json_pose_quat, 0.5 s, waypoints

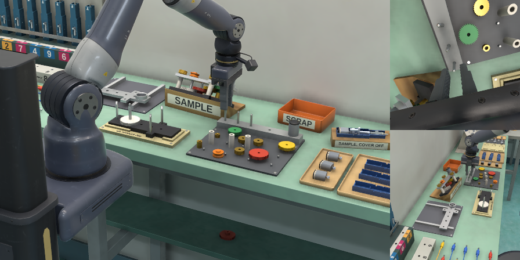R 515 -191 73, 1 0 -100, -100 0 -1, 21. Base. Camera -1055 -851 782, 82 39 -42, 44 -90 1
{"arm": {"position": [0.515, -0.191, 0.073], "rotation": [0.004, -0.709, 0.706, -0.004], "gripper": 0.021}, "base": [0.000, 0.000, 0.000]}

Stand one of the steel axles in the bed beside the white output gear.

{"arm": {"position": [0.515, -0.191, 0.046], "rotation": [0.006, -0.709, 0.706, 0.000]}}
